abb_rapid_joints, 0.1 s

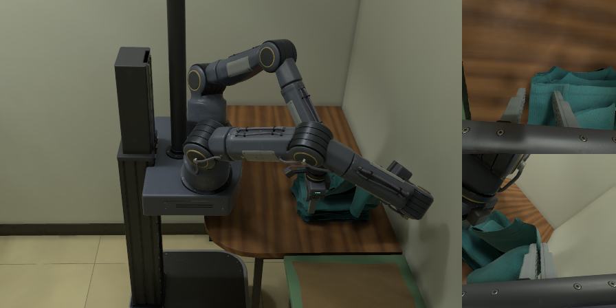R joints 27 57 9 54 38 103 7, 549 -231 254, -18 95 -24, 58 31 75, 4. L joints -50 72 -3 74 -18 55 61, 392 -176 78, 0 11 -99, 1 99 11, 40. Torso joints 551. Base. Camera 59 -1469 1163, 5 82 -57, 100 -4 3
T_ROB_R: MoveAbsJ [27.4,57.5,8.9,53.7,37.9,102.7,7.5], vmax, fine, tool0;
T_ROB_R: g_MoveTo 4.1;
T_ROB_L: MoveAbsJ [-49.9,72.3,-2.8,74.0,-17.6,55.4,61.0], vmax, fine, tool0;
T_ROB_L: g_MoveTo 40.0;
Set_torso [551.3];
Set_base [0.0,0.0,0.0];

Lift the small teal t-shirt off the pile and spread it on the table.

T_ROB_R: g_MoveTo 4.0;
T_ROB_L: MoveAbsJ [-49.8,72.5,-2.8,74.1,-17.6,55.2,60.9], vmax, fine, tool0;
T_ROB_L: g_MoveTo 36.0;
Set_base [0.2,0.0,0.0];
